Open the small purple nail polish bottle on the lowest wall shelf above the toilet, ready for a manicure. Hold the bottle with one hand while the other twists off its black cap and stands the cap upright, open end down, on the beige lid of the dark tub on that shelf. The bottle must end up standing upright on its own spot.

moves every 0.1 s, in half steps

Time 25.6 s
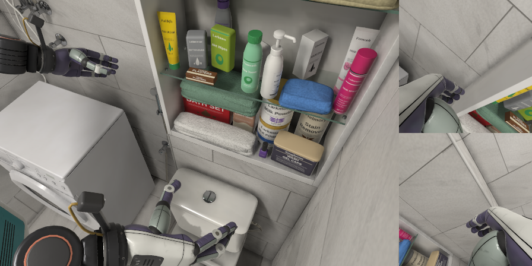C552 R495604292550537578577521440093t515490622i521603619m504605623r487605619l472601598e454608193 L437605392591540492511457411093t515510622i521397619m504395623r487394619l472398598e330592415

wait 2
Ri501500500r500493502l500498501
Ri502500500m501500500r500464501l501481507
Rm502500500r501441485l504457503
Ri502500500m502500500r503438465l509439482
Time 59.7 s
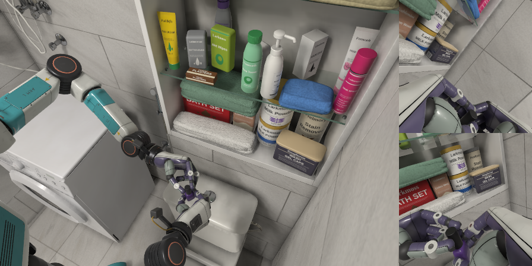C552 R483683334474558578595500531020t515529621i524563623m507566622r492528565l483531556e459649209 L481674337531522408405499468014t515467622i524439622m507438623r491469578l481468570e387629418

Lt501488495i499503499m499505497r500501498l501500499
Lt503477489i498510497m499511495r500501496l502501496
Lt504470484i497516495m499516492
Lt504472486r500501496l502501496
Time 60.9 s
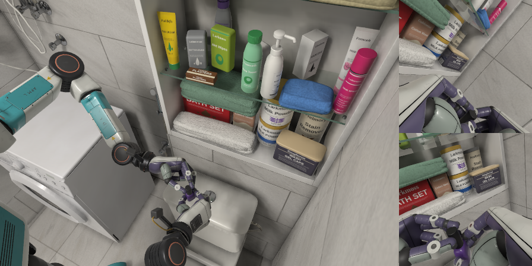C552 R483683334474558578595500532020t514530621i524564623m507567623r492528565l483531556e459648208 L481674336551521417415498447010t514464621i523439622m505439622r492472568l484470559e390626417

L496500499498462500500
L495500497500462500500
L495500497500462500500i498517495r500500497l500499499e543514475
L497500496498470500500
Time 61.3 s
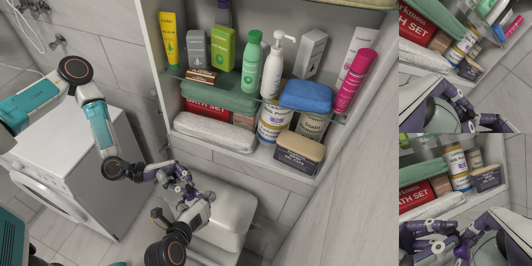C552 R483683334474558577595500532020t515530621i523564623m505567623r492529564l483531556e459648209 L481674336572521434432498426009t515463620i524438623m505439622r492472566l483469557e397628413

L498500498
Lt504475487r500499498
hold
hold
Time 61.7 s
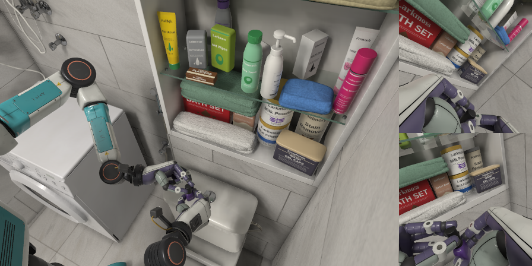C552 R483683334474558578595500532020t515530621i523564623m505567623r492529564l483531556e459648209 L481674336574521436435497424009t515463620i525439623m505439622r492472565l483469556e399629412

L497498496500484498500
L493498495498468498500
L493498493498462500500
L495498495500464500500t505476488i496518494r499500498
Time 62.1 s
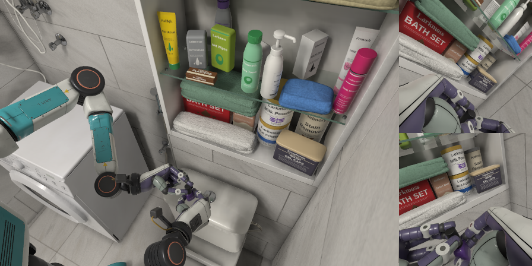C552 R483683334474558578595500532020t514530621i523564623m505567623r492529564l483531556e459648209 L481674336586520453453497412009t514462620i525439623m505438623r492471564l483469556e406633407

L495500497500478500500
hold
hold
L498498502
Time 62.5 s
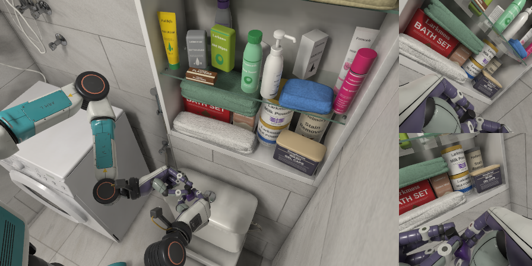C552 R483683335474558577595500532020t513530621i523564623m505567623r492529564l483531556e459648209 L480674336589520458458496409009t514462620i524439623m505438623r492472564l483469556e409636404

L498498500500496500500
L498498498500482500500
L497498496498470500500
L497500494498466498500t506477489m501517491
